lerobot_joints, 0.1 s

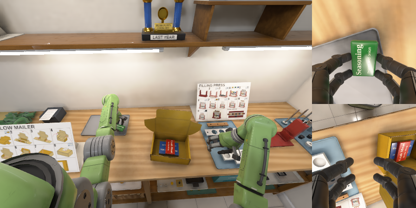R joints 10 -22 88 54 84 -153 -33, 492 -193 166, 11 29 -95, -13 95 27, 37, tips 19 -27 146, 18 26 146, -18 26 146, -18 -26 146. L joints 25 15 62 18 34 -113 9, 558 432 47, 0 6 -100, -100 5 0, 42, tips 18 28 146, 18 -30 146, -18 -30 146, -18 29 146. Torso joints 712. Base. Camera 115 23 746, 72 19 -67, 26 -97 0
{"right_j1.pos": 10.2, "right_j2.pos": -22.5, "right_j3.pos": 88.2, "right_j4.pos": 54.2, "right_j5.pos": 83.9, "right_j6.pos": -153.1, "right_j7.pos": -33.4, "right_grip.pos": 29, "right_thumb_x.pos": 18.5, "right_thumb_y.pos": -26.5, "right_thumb_z.pos": 146.5, "right_index_x.pos": 18.4, "right_index_y.pos": 26.3, "right_index_z.pos": 146.4, "right_middle_x.pos": -18.4, "right_middle_y.pos": 26.2, "right_middle_z.pos": 146.5, "right_ring_x.pos": -18.4, "right_ring_y.pos": -26.0, "right_ring_z.pos": 146.5, "left_j1.pos": 24.8, "left_j2.pos": 15.0, "left_j3.pos": 61.6, "left_j4.pos": 17.9, "left_j5.pos": 34.4, "left_j6.pos": -113.4, "left_j7.pos": 9.4, "left_grip.pos": 33, "left_thumb_x.pos": 18.5, "left_thumb_y.pos": 28.4, "left_thumb_z.pos": 146.4, "left_index_x.pos": 18.4, "left_index_y.pos": -29.7, "left_index_z.pos": 146.2, "left_middle_x.pos": -18.4, "left_middle_y.pos": -29.6, "left_middle_z.pos": 146.1, "left_ring_x.pos": -18.4, "left_ring_y.pos": 28.5, "left_ring_z.pos": 146.2, "t1.pos": 711.7, "forward.pos": 0.0, "left.pos": 0.0, "turn_left.pos": 0.0}

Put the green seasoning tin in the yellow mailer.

{"right_j1.pos": 10.2, "right_j2.pos": -22.5, "right_j3.pos": 88.2, "right_j4.pos": 54.2, "right_j5.pos": 83.9, "right_j6.pos": -153.1, "right_j7.pos": -33.4, "right_grip.pos": 29, "right_thumb_x.pos": 18.4, "right_thumb_y.pos": -25.9, "right_thumb_z.pos": 147.2, "right_index_x.pos": 18.4, "right_index_y.pos": 26.4, "right_index_z.pos": 146.2, "right_middle_x.pos": -18.4, "right_middle_y.pos": 25.6, "right_middle_z.pos": 146.5, "right_ring_x.pos": -18.4, "right_ring_y.pos": -25.9, "right_ring_z.pos": 146.5, "left_j1.pos": 24.5, "left_j2.pos": 13.8, "left_j3.pos": 69.1, "left_j4.pos": 16.5, "left_j5.pos": 38.5, "left_j6.pos": -120.7, "left_j7.pos": 10.6, "left_grip.pos": 21, "left_thumb_x.pos": 18.4, "left_thumb_y.pos": 9.6, "left_thumb_z.pos": 140.6, "left_index_x.pos": 18.4, "left_index_y.pos": -3.8, "left_index_z.pos": 138.3, "left_middle_x.pos": -18.4, "left_middle_y.pos": -4.1, "left_middle_z.pos": 138.5, "left_ring_x.pos": -18.4, "left_ring_y.pos": 3.9, "left_ring_z.pos": 138.0, "t1.pos": 711.6, "forward.pos": 0.0, "left.pos": -0.2, "turn_left.pos": 0.0}
